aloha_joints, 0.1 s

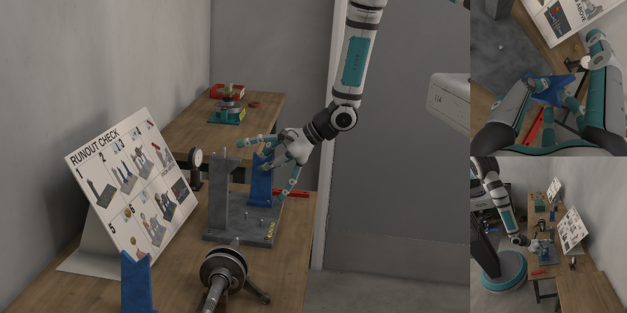R joints 65 64 107 124 45 -81, 428 -450 124, 74 -21 -64, -26 -96 1, 8, tips 0 -8 146, 89 -29 145, 9 12 146, -8 12 145, -89 -29 145. Torso joints 872. Base. Camera 643 935 657, -9 -94 -34, -100 9 3
[1.140, 1.113, 1.867, 2.156, 0.777, -1.406, 0.05, 0.000, -0.008, 0.146, 0.089, -0.029, 0.145, 0.009, 0.012, 0.146, -0.008, 0.012, 0.145, -0.089, -0.029, 0.145, 0.872, 0.000, 0.000, 0.000]

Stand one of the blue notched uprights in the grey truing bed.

[1.141, 1.114, 1.870, 2.157, 0.776, -1.409, 0.05, 0.000, 0.009, 0.133, 0.085, -0.027, 0.146, 0.012, 0.004, 0.142, -0.011, 0.006, 0.142, -0.084, -0.028, 0.146, 0.872, 0.000, 0.000, 0.000]
